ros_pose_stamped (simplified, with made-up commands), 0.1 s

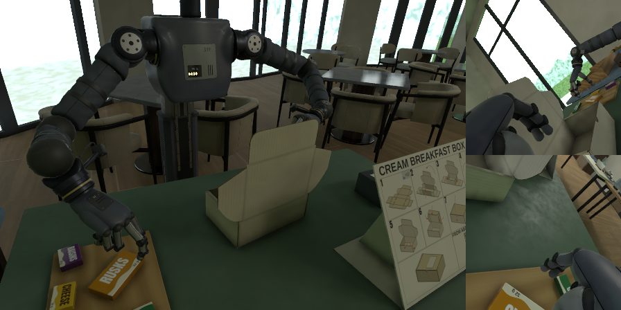R 541 -400 871, 1 0 -100, 75 66 0, 90, tips 15 -6 125, 24 99 126, 7 99 126, -10 40 66, -22 39 59. L 420 180 942, 26 -66 -71, -26 66 -71, 27, tips 15 -26 124, 24 -67 125, 7 -68 125, -10 -40 66, -22 -39 60. Base. Camera 1042 -454 1311, -75 49 -44, 53 85 3
right_pose: {position: {x: 0.5405, y: -0.3996, z: 0.8709}, orientation: {x: 0.411, y: 0.911, z: 0.000, w: 0.003}}
right_gripper: {position: 0.0902}
right_thumb: {thumb_x: 0.0149, thumb_y: -0.0058, thumb_z: 0.1246}
right_index: {index_x: 0.0240, index_y: 0.0994, index_z: 0.1257}
right_middle: {middle_x: 0.0066, middle_y: 0.0994, middle_z: 0.1256}
right_ring: {ring_x: -0.0098, ring_y: 0.0401, ring_z: 0.0661}
right_little: {little_x: -0.0217, little_y: 0.0388, little_z: 0.0594}
left_pose: {position: {x: 0.4196, y: 0.1801, z: 0.9416}, orientation: {x: -0.173, y: 0.908, z: -0.375, w: 0.072}}
left_gripper: {position: 0.0266}
left_thumb: {thumb_x: 0.0149, thumb_y: -0.0259, thumb_z: 0.1245}
left_index: {index_x: 0.0236, index_y: -0.0674, index_z: 0.1255}
left_middle: {middle_x: 0.0069, middle_y: -0.0676, middle_z: 0.1252}
left_ring: {ring_x: -0.0103, ring_y: -0.0402, ring_z: 0.0663}
left_little: {little_x: -0.0216, little_y: -0.0390, little_z: 0.0598}
base: {forward: 0.0000, left: 0.0000, turn_left: 0.000}

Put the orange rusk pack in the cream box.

right_pose: {position: {x: 0.5433, y: -0.4090, z: 0.8658}, orientation: {x: 0.424, y: 0.906, z: -0.001, w: 0.003}}
right_gripper: {position: 0.0901}
right_thumb: {thumb_x: 0.0150, thumb_y: -0.0049, thumb_z: 0.1243}
right_index: {index_x: 0.0239, index_y: 0.0994, index_z: 0.1257}
right_middle: {middle_x: 0.0065, middle_y: 0.0995, middle_z: 0.1256}
right_ring: {ring_x: -0.0098, ring_y: 0.0401, ring_z: 0.0665}
right_little: {little_x: -0.0215, little_y: 0.0387, little_z: 0.0594}
left_pose: {position: {x: 0.4191, y: 0.1795, z: 0.9408}, orientation: {x: -0.173, y: 0.908, z: -0.376, w: 0.070}}
left_thumb: {thumb_x: 0.0150, thumb_y: -0.0258, thumb_z: 0.1245}
left_index: {index_x: 0.0236, index_y: -0.0673, index_z: 0.1255}
left_middle: {middle_x: 0.0070, middle_y: -0.0676, middle_z: 0.1255}
left_ring: {ring_x: -0.0104, ring_y: -0.0401, ring_z: 0.0661}
left_little: {little_x: -0.0211, little_y: -0.0392, little_z: 0.0593}
